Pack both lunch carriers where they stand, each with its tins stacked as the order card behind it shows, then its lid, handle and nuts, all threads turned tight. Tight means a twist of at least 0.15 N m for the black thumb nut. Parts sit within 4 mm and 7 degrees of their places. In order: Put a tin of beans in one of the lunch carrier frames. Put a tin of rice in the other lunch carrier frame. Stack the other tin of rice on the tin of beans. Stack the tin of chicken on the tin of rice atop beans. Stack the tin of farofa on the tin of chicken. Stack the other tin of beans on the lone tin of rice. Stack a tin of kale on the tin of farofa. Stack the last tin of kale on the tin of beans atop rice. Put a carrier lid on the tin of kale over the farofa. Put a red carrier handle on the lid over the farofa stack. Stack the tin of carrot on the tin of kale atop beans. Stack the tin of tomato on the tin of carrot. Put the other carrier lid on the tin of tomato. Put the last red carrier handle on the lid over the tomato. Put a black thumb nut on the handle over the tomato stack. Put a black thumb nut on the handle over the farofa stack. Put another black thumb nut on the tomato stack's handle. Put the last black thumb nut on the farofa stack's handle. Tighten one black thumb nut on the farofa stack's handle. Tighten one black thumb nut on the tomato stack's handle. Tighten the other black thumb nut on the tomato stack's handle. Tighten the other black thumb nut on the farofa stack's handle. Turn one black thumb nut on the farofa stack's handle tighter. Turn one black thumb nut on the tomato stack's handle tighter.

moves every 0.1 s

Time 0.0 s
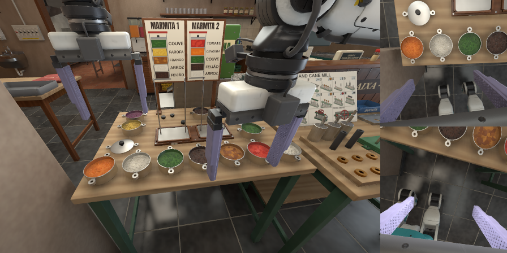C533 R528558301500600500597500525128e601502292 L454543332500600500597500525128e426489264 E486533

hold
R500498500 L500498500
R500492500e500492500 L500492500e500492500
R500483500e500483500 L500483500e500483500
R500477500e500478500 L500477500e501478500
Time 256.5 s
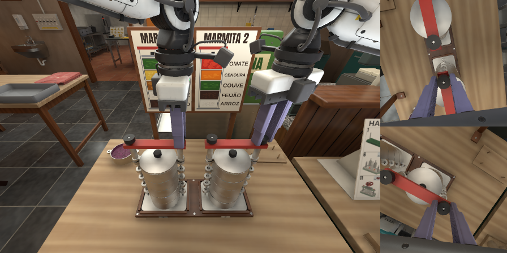C537 R546563319500600500597500526027e608513280 L494563319500600500484500401027e436480274 E500537

R500501500500556500500 L500500500500556500500
R500501500500556500500e500491496 L500500500500556500500e489512511
R500501500500556500500 L500500500500556500500
R500501500500556501500 L500500500499556500500
R500501500500556501500e500492496 L501500500499556500500
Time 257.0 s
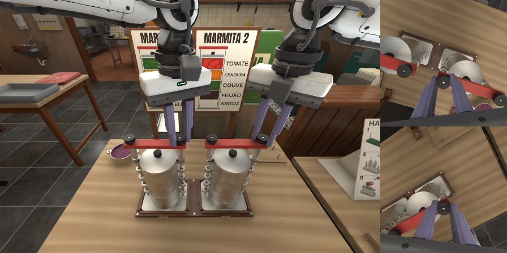C537 R546563319500600500571500429027e608509278 L494563319500600500407500464027e430488281 E500537

R500501500500556501500 L501500500499556500500
R500501500500556500500 L501501500500556499500
R500501500500557500500e498490495 L501501500500556500490e495513508
R500501500500557500500 L501501500500557500490
R500501500500557501500 L501501500500557500490
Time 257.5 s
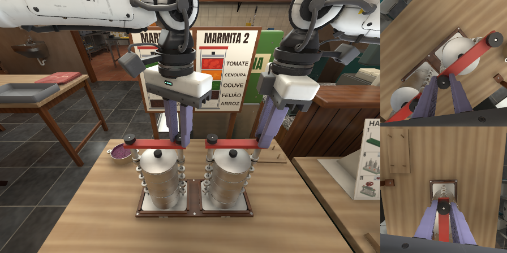C537 R546563319501600500474500403026e607504276 L494563319500600500422499563025e426495286 E500537

R500500500500556501490e499490494 L501501500499557500500
R500500500500556500490 L501501500499557500500
R500500500500557500490 L501501500499558499500e498511506
R500500500500557500500 L501501500499558499500
R500501500500557500500e496488494 L501501500500558500500
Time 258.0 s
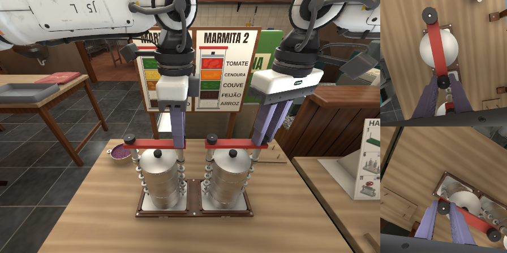C537 R546563319500600500404500473025e606499273 L494563319500600500515500599025e425502290 E500537

R500501500500558500500 L501501499500558500500
R500501500500558500500 L501501499499558500500
R500501500500558500500e494487493 L501501499499559500500
R500501500500555500500 L501501499499555500500
R500500500500535500490 L500501500500535500490
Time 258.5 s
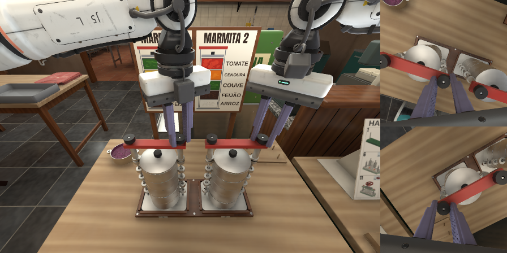C537 R546563319500600500427500569028e603492270 L494563319500600500593500538028e424508293 E500537

R500500500500514500490 L500501500500514500490
R500500501500504500490 L501501500500503500490
R500500500500501500490
hold
hold
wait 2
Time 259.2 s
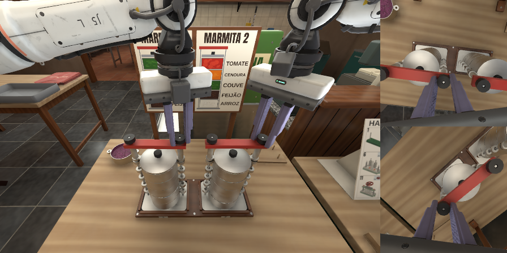C537 R546563319500600500436500576027e603491269 L494563319500600500596500527027e424509293 E500537

R500500501500522500500 L500501500500521500500e501501501
R500500501500543500500 L500501500500542500500
R500500500500550500500e498496497 L500501500500550500500
R500500500500546501500 L501501501500547500500
R501500500500530501500 L501501500500531500490
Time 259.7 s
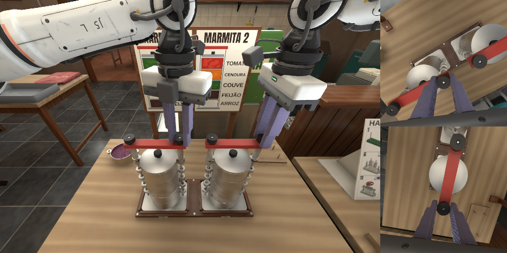C537 R546563319500600500500500600027e601489268 L494563319500600500591500458028e425512294 E500537

L501500500500512500490
R500500500 L501500500500503500490
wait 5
R500500500500501500513 L501500500500500500513
hold
hold
hold
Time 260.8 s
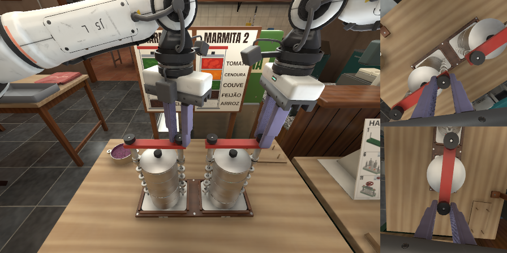C537 R546563319500600500505500600030e601488268 L494563319500600500589500454035e425513295 E500537

hold
hold
R500495500 L499495500
R500487500 L500487500
R502476498 L499477497e501482493
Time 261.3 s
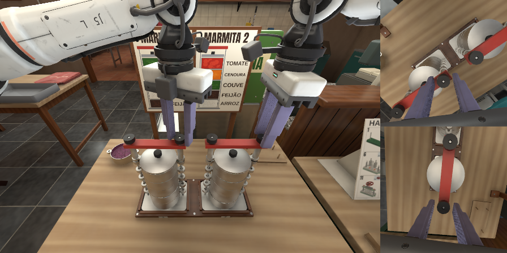C537 R546561319499600500505500600040e601488267 L494561319500600500589500454040e425511294 E500537

R505467495500498500500 L497468493e500472488
R512468488500496500540 L494469484501500500540e494474486
R522478480500494499540 L490479471500500500540e484476483
R530491472500493500540e532512478 L486489460500500500540e477482483
R536501467500492500540e541524476 L483496454500500500540e473490485
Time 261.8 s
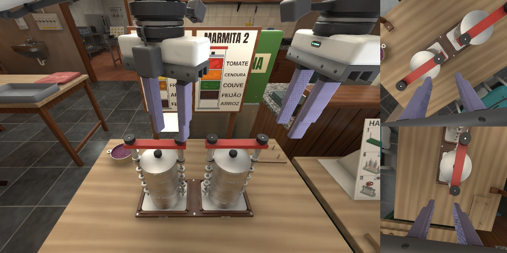C537 R555548311500600500497500600043e609488258 L490548307500600501589500454061e419498286 E500537

R539507465500491500540 L484501457499500500529e476496488
R539508464499491499525 L487502466e483498491
R535507468499493499500e531533477 L492501478
R528504475499495499500e523531484 L497500490
R518502484
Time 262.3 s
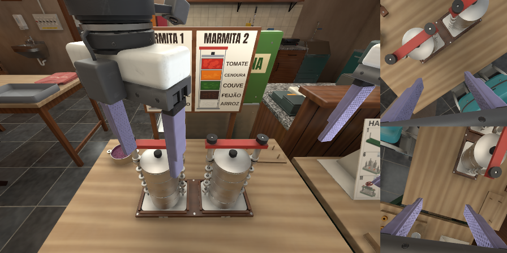C537 R574551293499600501483499599090e628505244 L484549291500600500589500454090e411497282 E500537

R507501493
hold
hold
L500501501
hold
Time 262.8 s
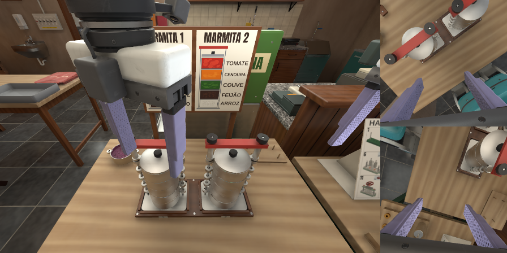C537 R576551292500600500483500598090e629506243 L484548291500600500589500454090e411497282 E500537

hold
hold
hold
hold
hold
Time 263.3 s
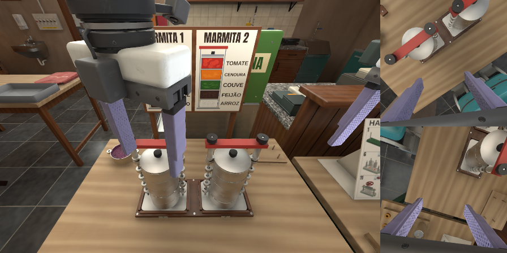C537 R576551292500600500483500598090e629506243 L484549291500600500589500454090e411497282 E500537

hold
hold
hold
hold
hold
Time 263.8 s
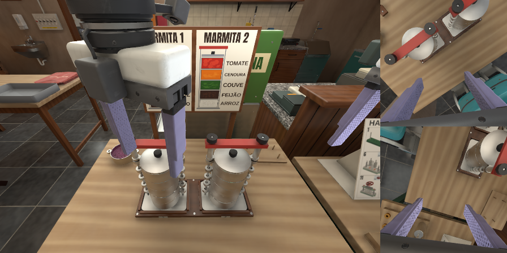C537 R576551292500600500483500598090e629506243 L484549291500600500589500454090e411497282 E500537

done
